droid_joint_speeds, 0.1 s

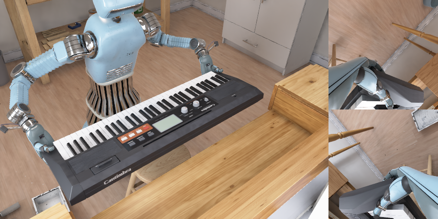R joints -26 41 45 117 102 -43 129, 451 -468 689, 90 27 34, 34 6 -94, 70, tips 16 48 129, 25 134 127, 7 134 127, -11 136 122, -28 131 106. L joints -21 29 43 131 79 -47 147, 453 412 689, 92 -20 34, -34 4 94, 71, tips 16 -46 129, 25 -133 127, 7 -134 127, -12 -135 122, -28 -131 106. Torso joints 123. Camera 1298 -571 1559, -61 45 -65, 59 80 -1

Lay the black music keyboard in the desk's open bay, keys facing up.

[-0.02, 0.02, 0.04, 0.02, 0.01, -0.01, 0.04, 0.49, 0.000, 0.000, 0.000, 0.000, 0.000, 0.000, 0.000, 0.000, 0.000, 0.000, 0.000, 0.000, 0.000, 0.000, 0.000, -0.01, 0.03, 0.04, 0.03, 0.01, -0.02, 0.06, 0.48, 0.000, 0.000, 0.000, 0.000, 0.000, 0.000, 0.000, 0.000, 0.000, 0.000, 0.000, 0.000, 0.000, 0.000, 0.000, 0.000]
